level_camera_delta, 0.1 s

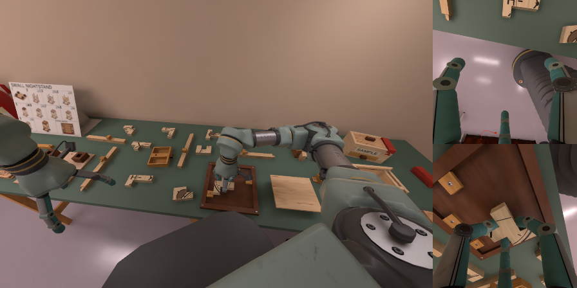R 37 547 326, -4 100 -3, -92 -5 -40, 32, tips 0 -21 146, 24 14 148, -20 12 148. L -393 398 190, 0 100 1, 83 -1 56, 142, tips 0 82 147, 71 -41 147, -71 -41 147. Base. Camera 605, 0 70 71, 100 0 0

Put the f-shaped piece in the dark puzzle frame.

R499509500500500500486t500507497i490494497m510494496 L445527456500495500500 B500500500
